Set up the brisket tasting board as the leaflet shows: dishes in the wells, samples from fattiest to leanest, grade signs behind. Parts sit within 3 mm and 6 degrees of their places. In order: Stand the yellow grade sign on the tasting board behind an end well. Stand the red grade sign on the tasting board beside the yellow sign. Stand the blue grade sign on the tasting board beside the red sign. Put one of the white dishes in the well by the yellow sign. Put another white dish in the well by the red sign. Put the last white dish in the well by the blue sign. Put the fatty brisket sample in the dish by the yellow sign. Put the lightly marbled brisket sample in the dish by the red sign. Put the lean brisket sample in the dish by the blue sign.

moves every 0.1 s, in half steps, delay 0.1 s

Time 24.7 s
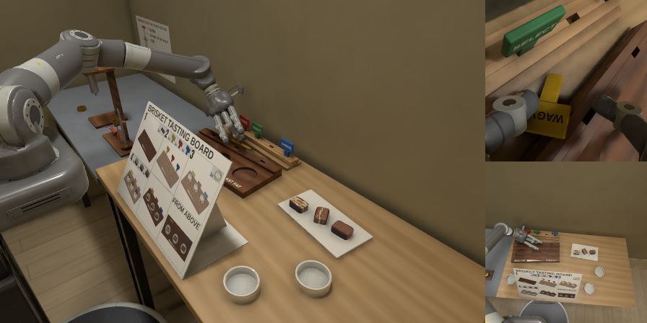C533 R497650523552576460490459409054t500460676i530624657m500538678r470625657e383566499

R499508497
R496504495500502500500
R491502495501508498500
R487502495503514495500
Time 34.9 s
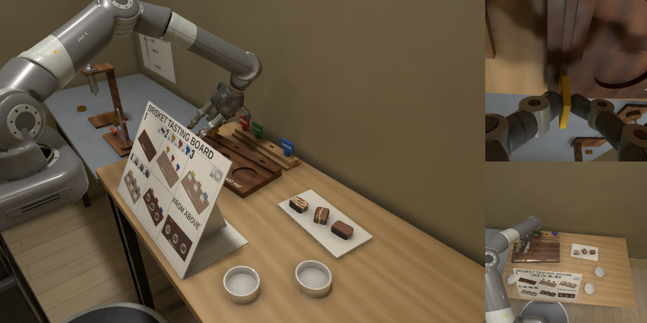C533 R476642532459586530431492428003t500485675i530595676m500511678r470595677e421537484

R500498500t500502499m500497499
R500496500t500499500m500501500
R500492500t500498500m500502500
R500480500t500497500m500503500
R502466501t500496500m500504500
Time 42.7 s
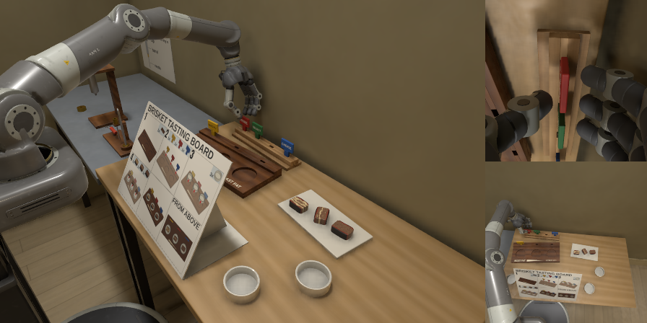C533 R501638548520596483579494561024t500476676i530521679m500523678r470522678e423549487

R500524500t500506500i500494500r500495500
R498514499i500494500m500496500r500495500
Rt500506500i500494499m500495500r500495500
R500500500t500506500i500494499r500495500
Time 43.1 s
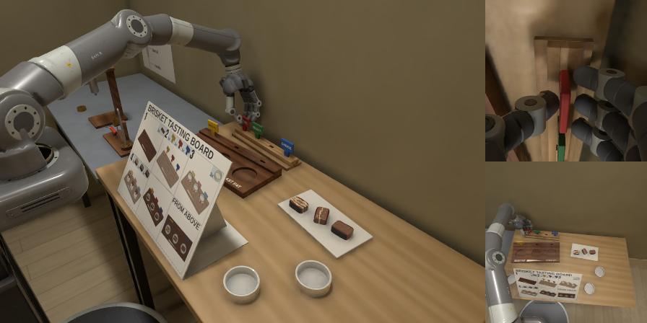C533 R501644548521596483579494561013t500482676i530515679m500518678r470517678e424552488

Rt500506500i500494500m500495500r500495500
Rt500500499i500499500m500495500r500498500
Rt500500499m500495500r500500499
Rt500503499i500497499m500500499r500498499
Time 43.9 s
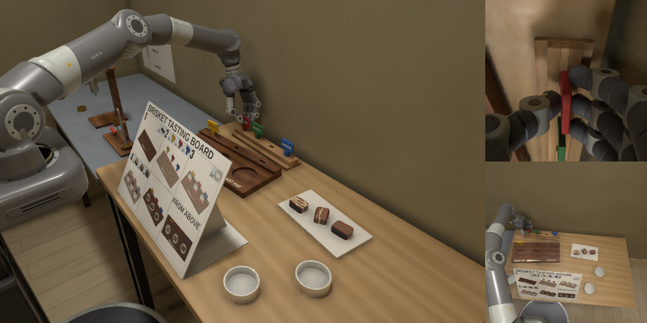C533 R501643548521596483579494561005t500485676i530511679m500513678r470513678e424552488

R500472500m500496499
R500464500
R499458495
R495458474500498500500
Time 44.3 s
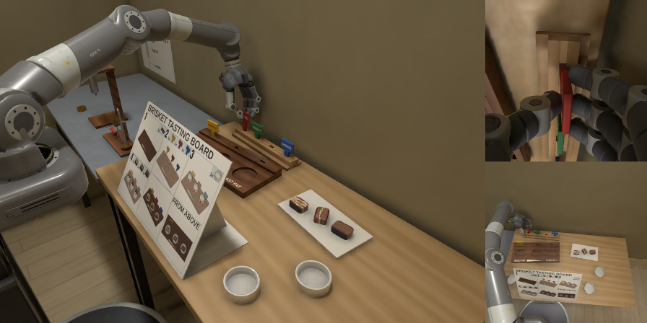C533 R501638548521596483579494561004t500485676i530511679m500513678r470513678e423549487

R491464448500496500500
R484476428500496500500e456410481
R481490417500494500500e455416478
R481502410500494500500
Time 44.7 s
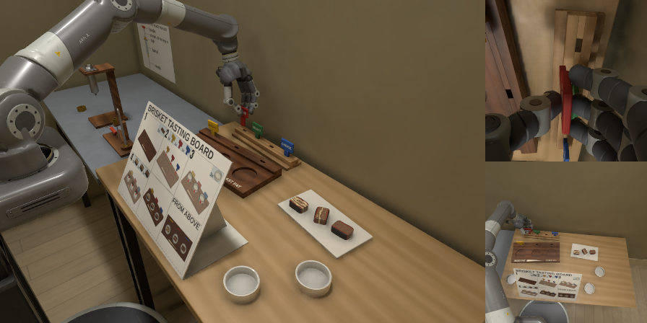C533 R499630538521596484577493563004t500485676i530511679m500512678r470513678e417532484

R479508405500494500500
R480520414
R485532431498498499500
R491532460
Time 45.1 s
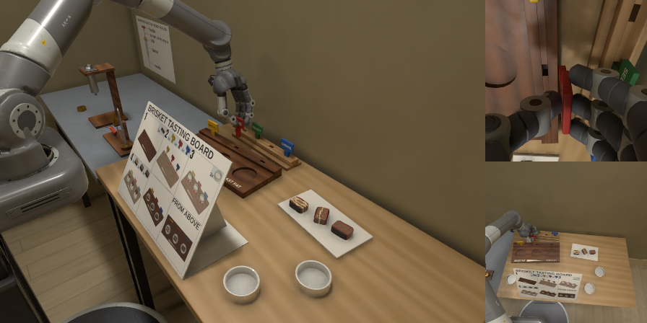C533 R495632518522596486574492566004t500485676i530511679m500512678r470513678e410517478

R496520486
R499508497
R500504500
hold
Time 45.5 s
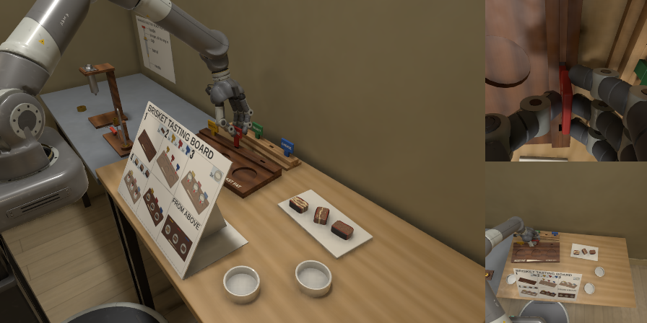C533 R494637513523596486574492567004t500485676i530511679m500512678r470513678e409516477

hold
R499500497503500499500
R499502497505500499500
R499504497
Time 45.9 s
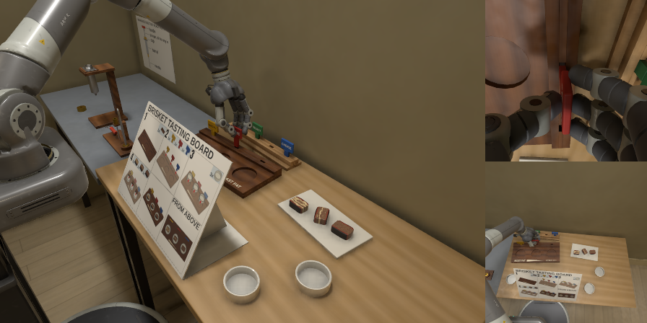C533 R494637513523596486574492567004t500485676i530511679m500512678r470513678e409516477

R500506500
R500510500
R500512500
hold
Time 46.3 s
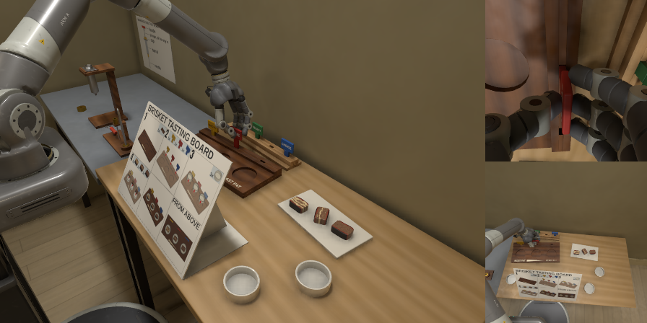C533 R494639513523596488574491567004t500485676i530511679m500512678r470513678e410516477

hold
hold
R500510500
R500520500
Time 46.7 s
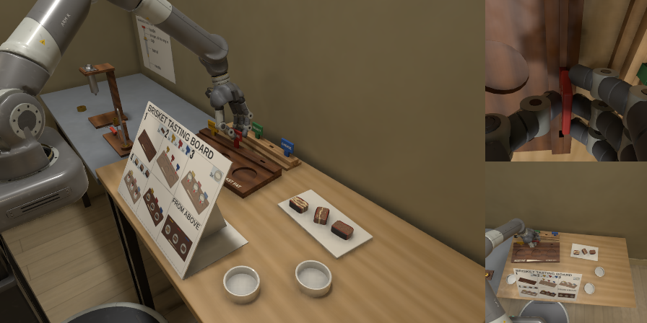C533 R494640513523596488574491567004t500485676i530511679m500512678r470513678e410516477

R500518500
R500512500
hold
hold
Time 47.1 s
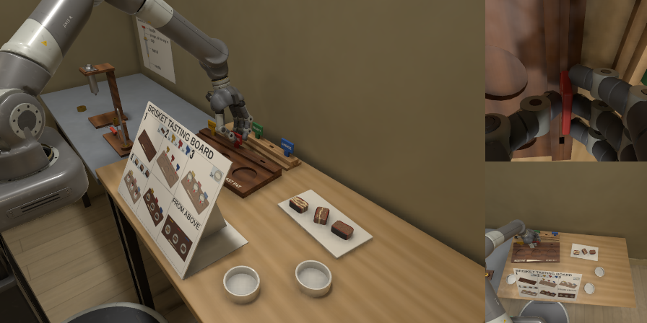C533 R494643513523596487574491567004t500485676i530511679m500512678r470513678e411518478

hold
Rt500506498i500495498m500497499r500495498
R500498500t500502499i500498499m500499499r500498499
R500496500t500499500i500501500m500501500r500501500
R501492498t500498500i500502500m500502500r500502500
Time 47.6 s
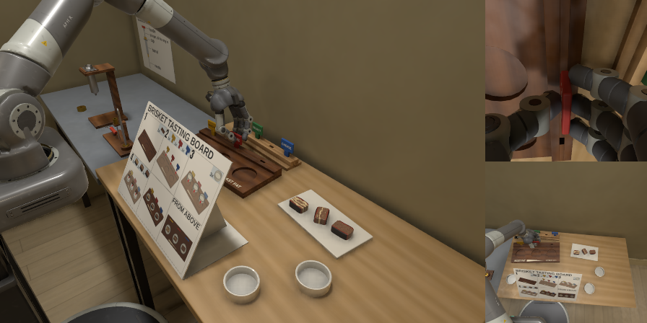C533 R494643513523596488574491567005t500484677i530511679m500513678r470513678e411518478

R501480498t500497500i500504500m500504500r500504500
R503466499t500496500i500505500m500505500r500505500
R519456495t500489499i500513499m500512500r500511500
R542454487500502500500m500509500r500509500
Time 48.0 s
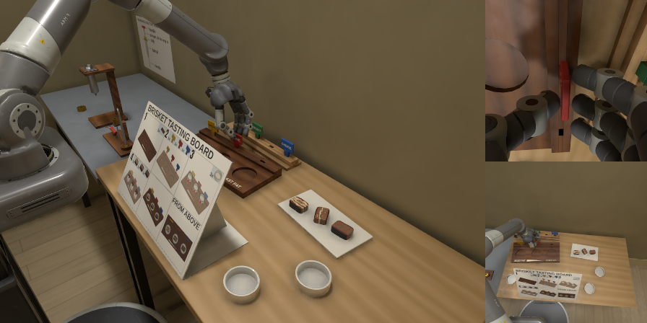C533 R495636512524596488574490567016t500480677i530517679m500519678r470519678e410515476

R569464480499504502500t500493499i500508499r500506500
R589476475496504502500
R597486473496506502500
R598490471499506502500
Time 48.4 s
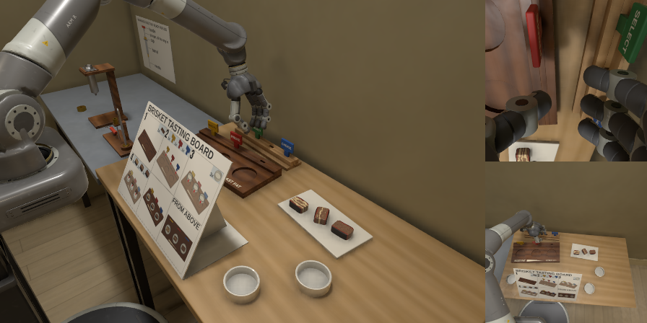C533 R510630508522596485576493565028t500473676i530525678m500525678r470525678e418517474

R599494470500504500500
R595498472498504499500
R582512478
R563526483500502500500
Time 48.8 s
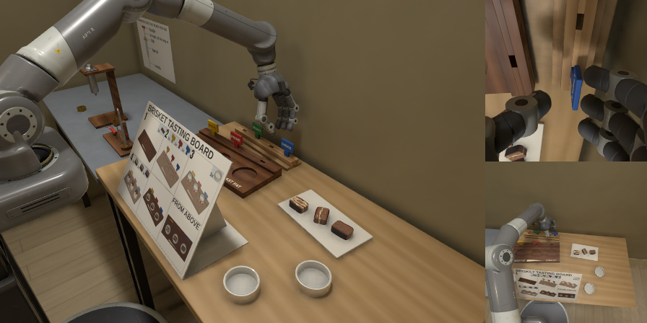C533 R532630502521596483578494562029t500473676i530525678m500525678r470525678e433526471

R534524490
R511512497
R499502502
hold
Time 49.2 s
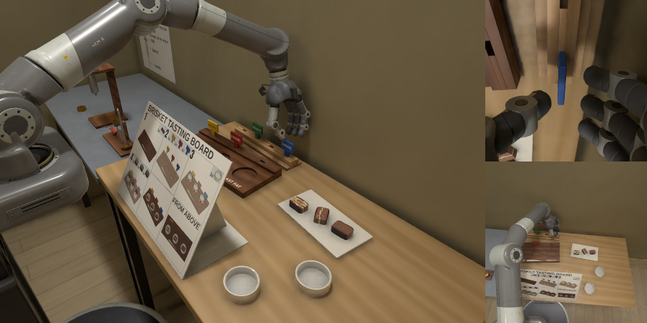C533 R538634500520597483579494561029t500473676i530525678m500525678r470525678e441534470

hold
hold
R499520497t500504500i500496500m500496500r500495500
R499538497i500495500
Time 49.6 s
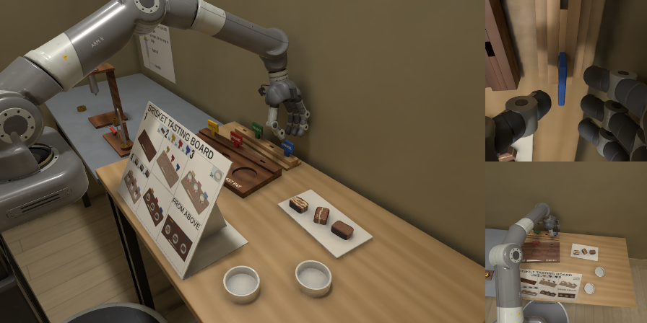C533 R538634500521596483579494562029t500473676i530525678m500525678r470525678e441533470

R501542498t500505500m500495500r500495500
R500532500t500504500i500495500m500495500r500495500
R498524499t500504500i500495500m500495500r500495500e499516509
R500516500t500504500i500495500m500495500r500495500
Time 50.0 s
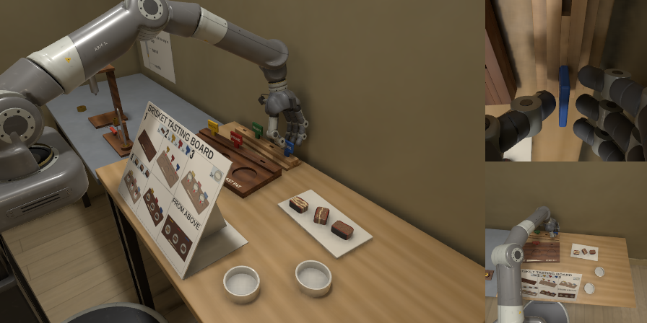C533 R538642500520596483579494561018t500478676i530519678m500519678r470519678e442537471

Rt500504500i500495500m500495500r500494500
R500500500t500504500i500495500m500495500r500495500
Rt500504500i500495500m500495500r500494500
Rt500504500i500495500m500495500r500494500
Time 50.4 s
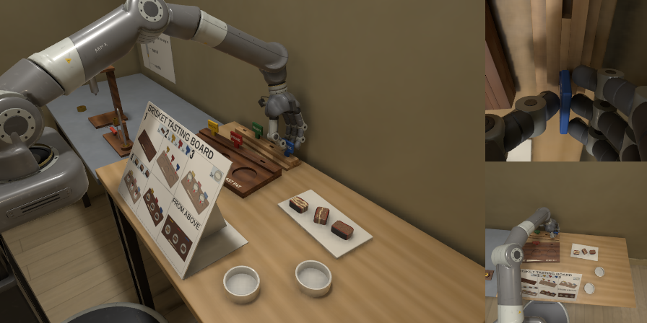C533 R538644500520596483579494561008t500482676i530514678m500513678r470512678e442539472

Rt500499500i500495500m500495500r500495500
Rt500501500i500499500m500499500r500499500
Rt500504498i500499499m500499499r500498498
R500494500t500508497i500499499m500499499r500498498
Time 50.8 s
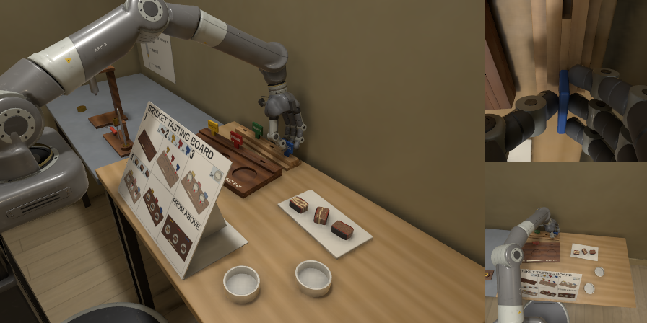C533 R538644500521596483579494562006t500481676i530511679m500510678r470509679e441539472

R500488500t500510496i500497498m500498498r500496498
R500478500t500508497i500496498m500497499
R500472500
R500464500
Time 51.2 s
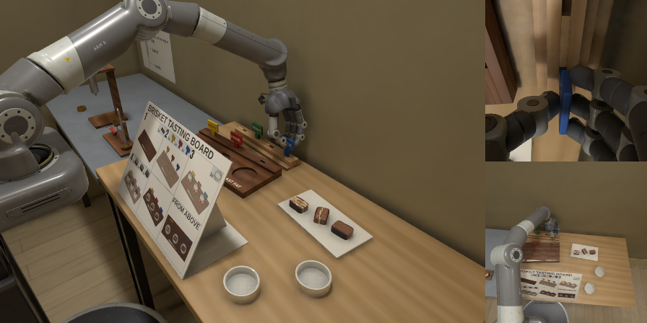C533 R538640500521596483579494562004t500484675i530511678m500511678r470510678e441537472

R497460498500498500500
R478458487500494500500
R452462474500490500500
R428478465500486500500
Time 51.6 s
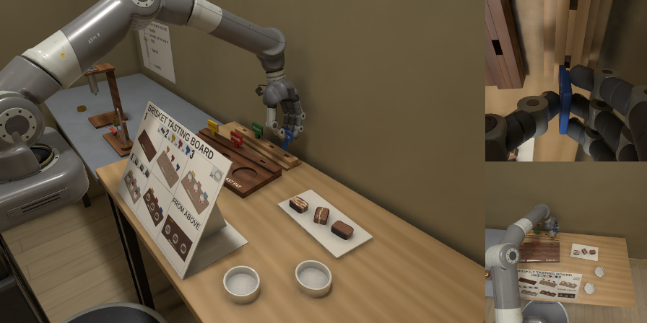C533 R535632498521596484577494564004t500484675i530511678m500511678r470510678e438530470

R415500460500482500500
R426524464500486500500
R446536473500492500500
R471532486499496502500
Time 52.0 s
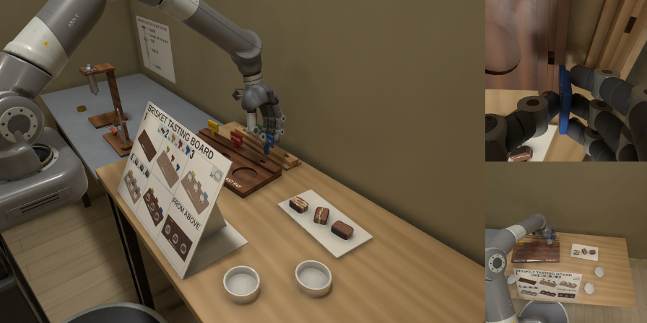C533 R518633490524596488569492572004t500484675i530511678m500511678r470510678e426514467

R491518495
R501508498
R500504500
hold
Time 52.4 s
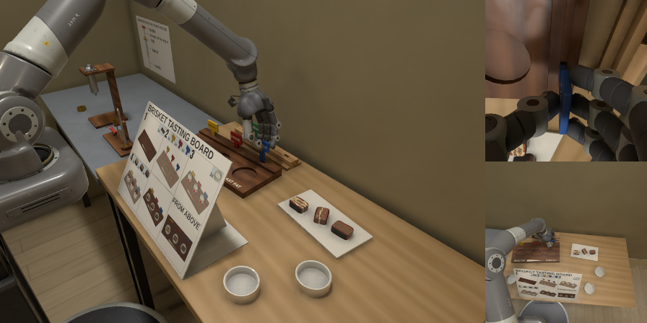C533 R516637489523596488568493573004t500484675i530511678m500511678r470510678e426513467

hold
hold
R504500500499506502500
R506502501498510503500
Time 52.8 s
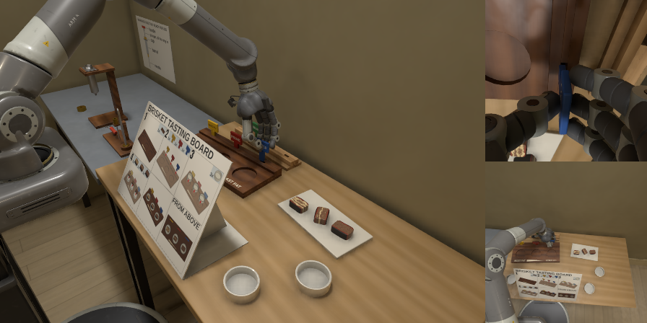C533 R516637489523597487569493572004t500484675i530511678m500511678r470510678e425513467

R504504500499508502500
R501506498
R498510499
R500512500
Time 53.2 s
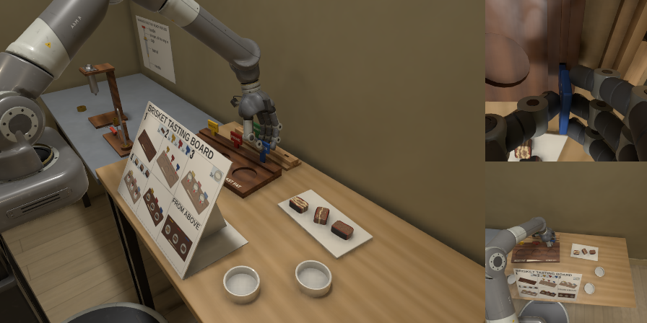C533 R517638489521597486572494569004t500484675i530511678m500511678r470510678e427516468

hold
R498508499
hold
hold
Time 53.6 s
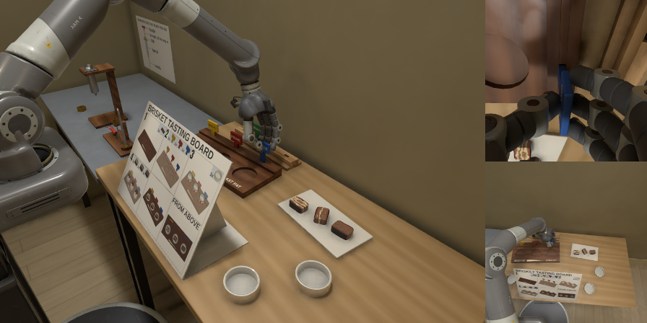C533 R517639489521597486572494569004t500484675i530511678m500511678r470510678e427516468

R500498500m500496498
R500490500
R500490500
R498492499
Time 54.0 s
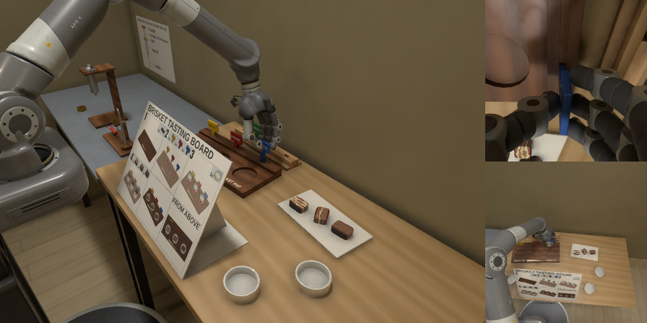C533 R517638489521597486572494569004t500484675i530511678m500511678r470510678e427516468

hold
hold
hold
R500502500
R500504500
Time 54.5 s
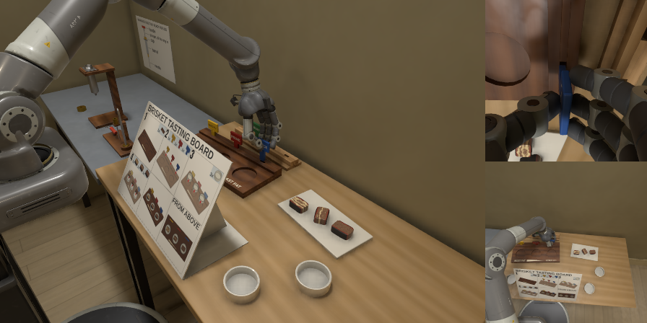C533 R517637489521597486572494569004t500484675i530511678m500511678r470510678e426515468

R500506500
R500506500
R500508500
R500510500
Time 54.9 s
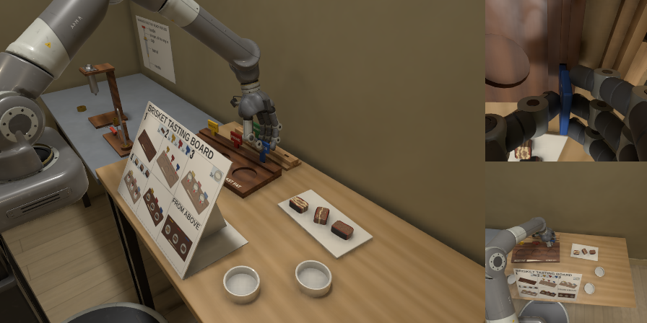C533 R517638489521597486572494569004t500484675i530511678m500511678r470510678e427516468

R500508500
hold
hold
hold
R500510500
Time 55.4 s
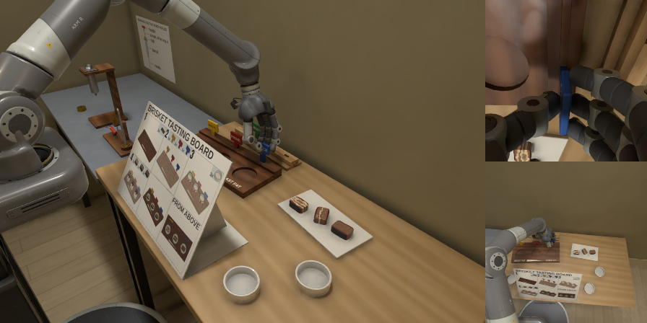C533 R517640489521597486572494569004t500484675i530511678m500511678r470510678e427516468

R500520500
R500518500
R500512500
hold
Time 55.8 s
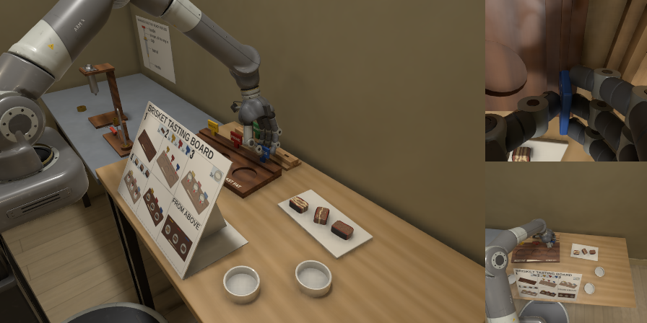C533 R517643489521597486572494569004t500484675i530511678m500511678r470510678e428518469

hold
hold
Rt500506498i500498499
Rt500495504i500513505m500507503r500510503
Rt500470509i500548508m500529507r500545508
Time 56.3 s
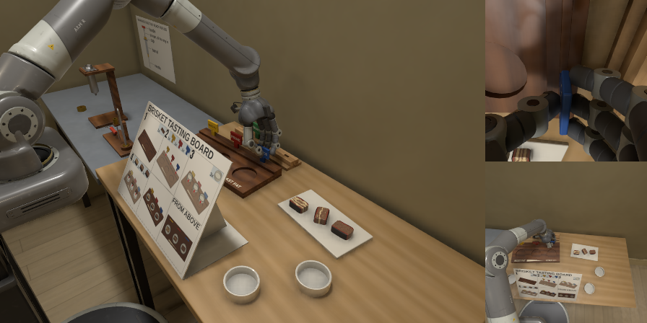C533 R517644489521597486572494569004t500484675i530511678m500511678r470510678e428518469

Rt500443507i500592493m500563505r500590495
Rt500434499i500594479m500566499r500592483
Rt500453495i500563476m500545496r500572473
Rt500468492m500527493
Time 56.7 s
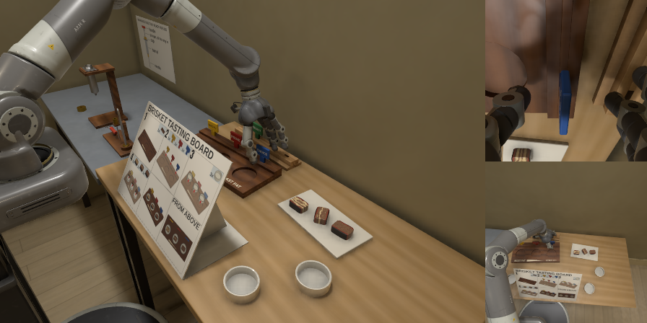C533 R517644489521597486572494569100t500440685i530591679m500563685r470586680e428518469

Ri500511492r500517488
Rt500492497i500510492m500508497r500508494
R501500494502502501500t500499498m500499499
R508494467504506500500t500509498m500489499
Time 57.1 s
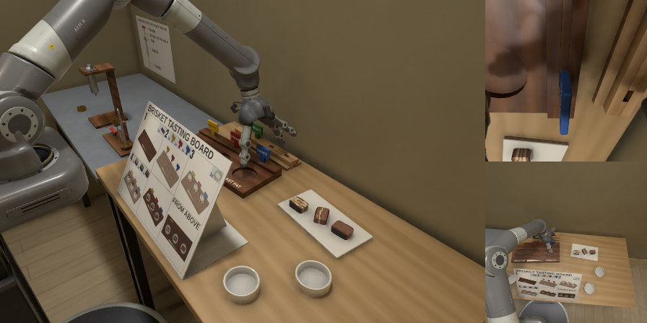C533 R517644489521597486572494569152t500410677i530621660m500589679r470623658e428518469

R515488435505510499500
R520484410507516500500t500509499m500490499e516468461
R523482398511520502500t500508499m500489499e521466452
R525482394512522500500t500508500m500488500e527466442
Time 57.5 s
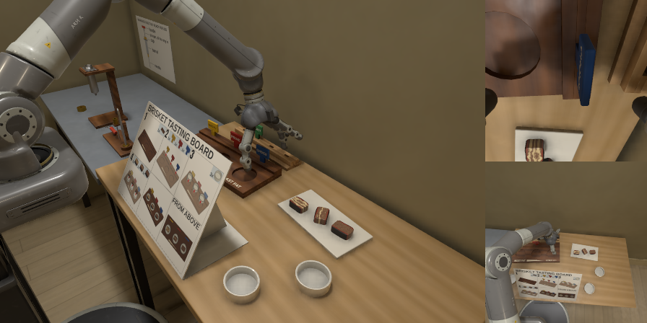C533 R519641477521597488577492563135t500419676i530625657m500577678r470624658e431513463

R526482392512524500500t500507500m500488500e527468437
R525480394513524501500t500507500m500494500e528472436
R525480394513526501500t500507500m500495500
R525482394513528501500t500507499m500497500
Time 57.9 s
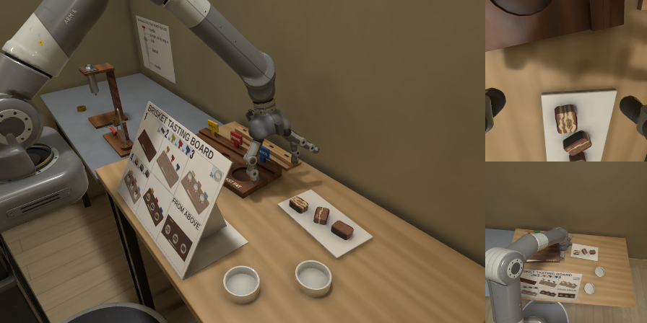C533 R525637453519598494587486548113t500428676i530625657m500564678r470624658e436506450

R525482394515528502500t500501500
R525482394514530504500t500500501i500498501m500492500r500499500
R525482394514530504500t500501500i500500499m500499500r500501499
R522482395514530504500t500505500i500501499
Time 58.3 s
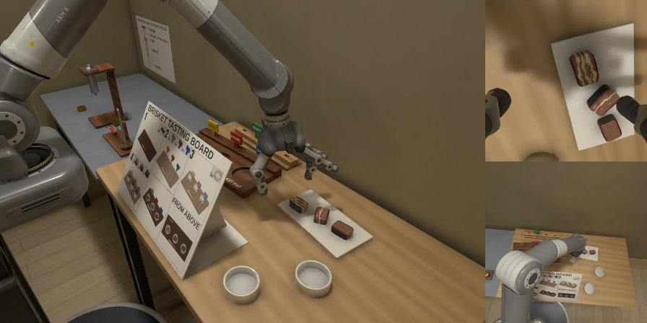C533 R530633430517599501595483526106t500432676i530624657m500561678r470623658e442502435

R515484391514528504500
R498492392514528504500i500501500r500504496
R478498395513528505500r500503497
R453506406513528505500
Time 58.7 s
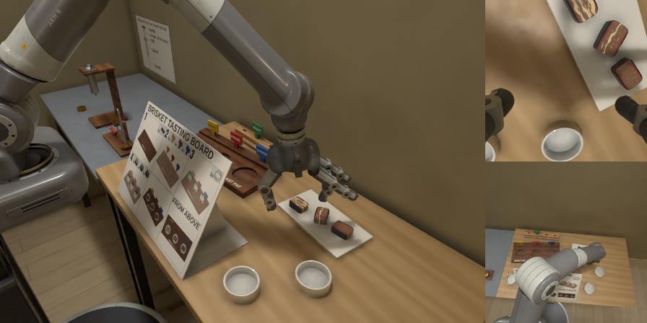C533 R533630406515599508599485502101t500436676i530626656m500561678r470623659e447501421

R436514416513526505500r500504497
R424520423510526506500e489484459
R421522429510524506500r500502498e490486462
R418524434510522506500
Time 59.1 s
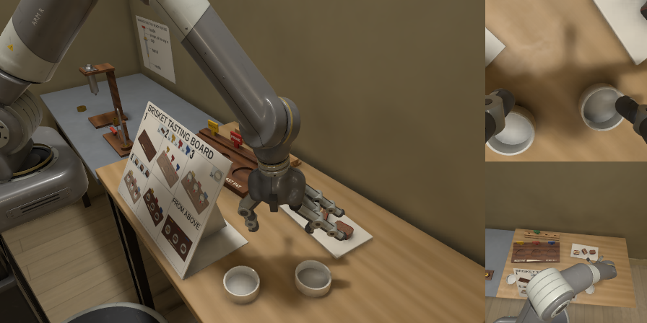C533 R520633387513598514597489480101t500436676i530624658m500561678r470624657e446498409

R421528433508520507500
R434538443506514506500
R450544459504508505500
R473534479
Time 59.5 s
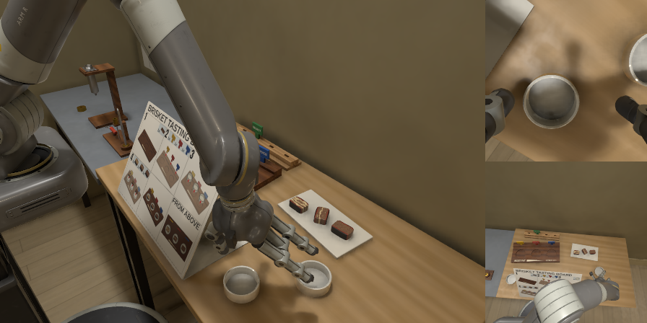C533 R503640373512597519594495466101t500436676i530624658m500561678r470625657e445497399

R491516492500502500500
R500504500
hold
hold
